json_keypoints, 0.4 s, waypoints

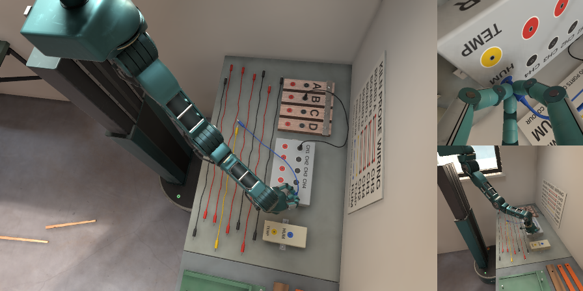R 555 -184 73, 58 41 -71, 56 43 71, 2, tips 0 -5 150, 10 6 151, -10 6 151. Base. Camera 482 -411 1247, -20 30 -93, 97 21 -14
{"arm": {"points": [485.7, -232.4, 157.6, 549.0, -188.5, 64.9, 561.4, -179.0, 80.5], "thumb": [0.0, -4.5, 150.1], "index": [10.4, 6.0, 151.4], "middle": [-10.0, 5.8, 151.1]}, "base": [0.0, 0.0, 0.000]}

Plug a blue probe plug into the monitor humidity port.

{"arm": {"points": [486.1, -231.4, 149.5, 546.9, -188.7, 54.4, 561.6, -177.6, 72.2], "thumb": [0.0, -3.4, 149.4], "index": [-12.7, -8.1, 134.3], "middle": [12.7, -7.0, 134.4]}}
